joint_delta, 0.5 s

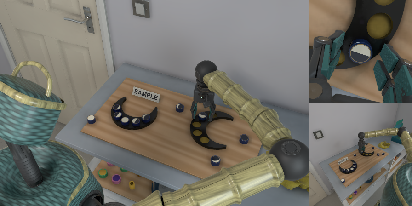R joints 107 49 75 104 100 85 -138, 743 -226 47, 1 0 -100, -19 98 0, 60. Torso joints 466. Camera -242 -537 1090, 63 35 -69, 45 -89 -4

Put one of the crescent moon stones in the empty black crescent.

R513433508478524505602500
